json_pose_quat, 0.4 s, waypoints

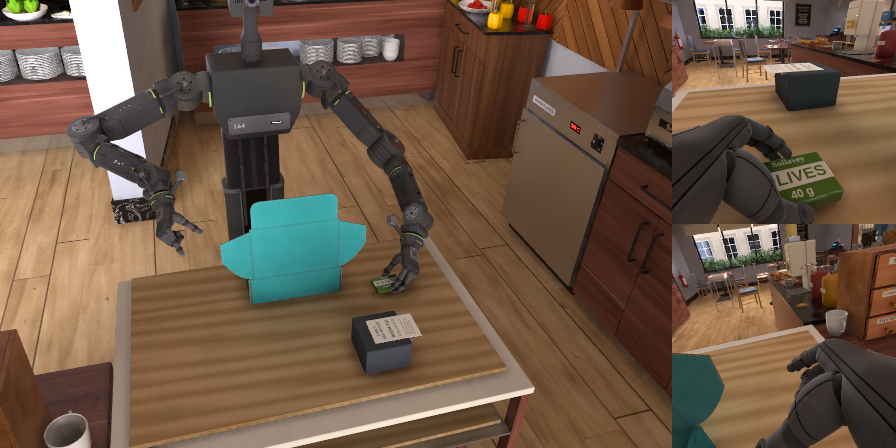R 563 -262 192, 39 63 -67, 85 -53 0, 60, tips 13 -10 103, 13 89 104, 5 37 62, -8 33 55, -18 33 50. L 666 246 34, 8 -66 -75, -100 -5 -7, 48, tips 13 -8 105, 20 -68 106, 5 -68 105, -8 -34 53, -18 -33 47. Base. Camera 1822 -269 1073, -79 25 -56, 28 96 2
{"right": {"position": [0.563, -0.262, 0.192], "rotation": [0.199, -0.798, -0.445, -0.355], "gripper": 0.060, "thumb": [0.013, -0.010, 0.103], "index": [0.013, 0.089, 0.104], "middle": [0.005, 0.037, 0.062], "ring": [-0.008, 0.033, 0.055], "little": [-0.018, 0.033, 0.050]}, "left": {"position": [0.666, 0.246, 0.034], "rotation": [0.220, 0.667, -0.655, 0.279], "gripper": 0.048, "thumb": [0.013, -0.008, 0.105], "index": [0.020, -0.068, 0.106], "middle": [0.005, -0.068, 0.105], "ring": [-0.008, -0.034, 0.053], "little": [-0.018, -0.033, 0.047]}, "base": [0.000, 0.000, 0.000]}

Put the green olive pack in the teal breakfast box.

{"right": {"position": [0.563, -0.262, 0.193], "thumb": [0.013, -0.010, 0.104], "middle": [0.005, 0.036, 0.063], "little": [-0.017, 0.033, 0.049]}, "left": {"position": [0.622, 0.211, 0.106], "rotation": [0.230, 0.659, -0.656, 0.286], "gripper": 0.032, "thumb": [0.014, -0.023, 0.104], "index": [0.019, -0.058, 0.105], "middle": [0.005, -0.062, 0.104], "ring": [-0.008, -0.034, 0.051], "little": [-0.018, -0.033, 0.045]}}
